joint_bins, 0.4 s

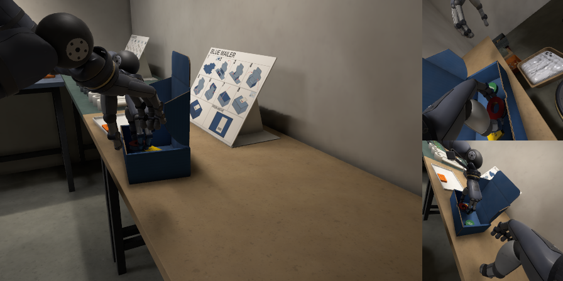R joints -12 42 5 126 62 -64 -22, 415 -250 968, 13 12 -98, 73 66 17, 67, tips 15 6 125, 21 88 125, 4 88 125, -13 88 121, -28 90 109. L joints 33 21 -56 92 57 -62 -30, 460 -10 858, -1 0 -100, -21 98 0, 45, tips 16 -16 124, 24 -76 125, 7 -76 126, -10 -43 56, -22 -42 50. Torso joints 801. Base. Camera 343 -860 1170, 33 88 -34, 94 -35 1

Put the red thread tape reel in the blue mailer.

128 128 128 128 128 128 128 180 128 128 128 128 128 128 128 128 128 128 128 128 128 128 128 122 124 125 111 128 142 115 80 128 128 128 128 128 128 128 128 128 128 128 128 128 128 128 128 128 128 128
